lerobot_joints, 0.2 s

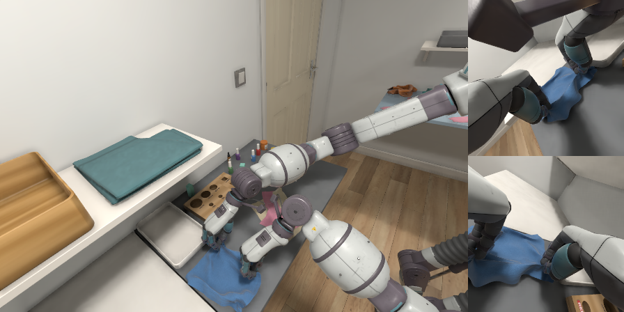R joints 78 7 -63 64 47 -47 4, 866 183 53, 9 9 -99, 71 70 13, 0, tips 18 55 150, 30 66 153, 6 68 154. L joints 41 18 -23 105 -17 -97 62, 726 241 55, 10 9 -99, -70 -70 -14, 0, tips 17 -58 150, 28 -67 154, 6 -68 155. Torso joints 484. Base. Camera 624 604 755, 27 -78 -57, -96 -27 -9
{"right_j1.pos": 77.6, "right_j2.pos": 7.3, "right_j3.pos": -62.9, "right_j4.pos": 63.9, "right_j5.pos": 47.3, "right_j6.pos": -47.3, "right_j7.pos": 4.0, "right_grip.pos": 0, "right_thumb_x.pos": 18.1, "right_thumb_y.pos": 54.7, "right_thumb_z.pos": 150.5, "right_index_x.pos": 29.6, "right_index_y.pos": 66.4, "right_index_z.pos": 153.4, "right_middle_x.pos": 6.2, "right_middle_y.pos": 68.2, "right_middle_z.pos": 154.1, "left_j1.pos": 41.4, "left_j2.pos": 17.8, "left_j3.pos": -23.3, "left_j4.pos": 105.5, "left_j5.pos": -17.3, "left_j6.pos": -96.7, "left_j7.pos": 61.7, "left_grip.pos": 0, "left_thumb_x.pos": 16.5, "left_thumb_y.pos": -57.7, "left_thumb_z.pos": 149.7, "left_index_x.pos": 28.2, "left_index_y.pos": -66.6, "left_index_z.pos": 154.0, "left_middle_x.pos": 5.7, "left_middle_y.pos": -67.9, "left_middle_z.pos": 154.7, "t1.pos": 483.5, "forward.pos": 0.0, "left.pos": 0.0, "turn_left.pos": 0.0}

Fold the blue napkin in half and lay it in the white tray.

{"right_j1.pos": 77.8, "right_j2.pos": 8.1, "right_j3.pos": -63.4, "right_j4.pos": 63.6, "right_j5.pos": 48.9, "right_j6.pos": -50.3, "right_j7.pos": 2.4, "right_grip.pos": 0, "right_thumb_x.pos": 26.1, "right_thumb_y.pos": 84.4, "right_thumb_z.pos": 135.6, "right_index_x.pos": 28.8, "right_index_y.pos": 45.8, "right_index_z.pos": 143.5, "right_middle_x.pos": 6.9, "right_middle_y.pos": 56.4, "right_middle_z.pos": 148.0, "left_j1.pos": 41.1, "left_j2.pos": 15.8, "left_j3.pos": -22.9, "left_j4.pos": 104.7, "left_j5.pos": -16.1, "left_j6.pos": -98.4, "left_j7.pos": 61.8, "left_grip.pos": 0, "left_thumb_x.pos": 25.5, "left_thumb_y.pos": -85.4, "left_thumb_z.pos": 135.8, "left_index_x.pos": 29.1, "left_index_y.pos": -43.4, "left_index_z.pos": 142.8, "left_middle_x.pos": 6.6, "left_middle_y.pos": -55.7, "left_middle_z.pos": 148.0, "t1.pos": 483.5, "forward.pos": -0.1, "left.pos": 0.0, "turn_left.pos": 0.0}
